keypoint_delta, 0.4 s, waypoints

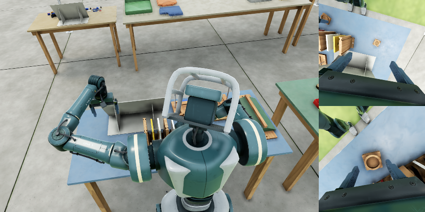R 68 1149 788, 0 100 0, -95 0 31, 78. L -330 827 819, 0 100 0, -99 0 -13, 110. Base. Camera 1203, -4 69 72, 100 5 0

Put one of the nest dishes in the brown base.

R499516502499501499499500499 L500500500
